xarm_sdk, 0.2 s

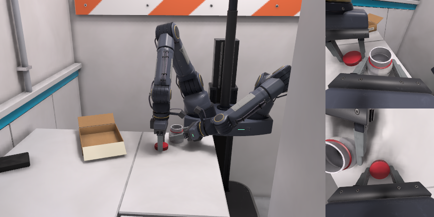R 460 -330 16, 1 0 -100, 100 -5 1, 56. L 386 -271 30, -33 -86 -40, -93 36 0, 67. Camera 1556 -251 584, -94 -6 -35, -7 100 0
right.set_servo_cartesian([460.2, -330.4, 15.9, 179.6, -0.1, 87.3])
right.set_gripper_position(434)
left.set_servo_cartesian([386.3, -270.6, 29.6, -179.5, -66.5, -111.5])
left.set_gripper_position(516)

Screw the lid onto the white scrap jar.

right.set_servo_cartesian([460.5, -330.5, 16.0, 179.8, -0.1, 87.5])
right.set_gripper_position(374)
left.set_servo_cartesian([386.1, -270.6, 28.7, -179.5, -66.5, -111.5])
left.set_gripper_position(439)
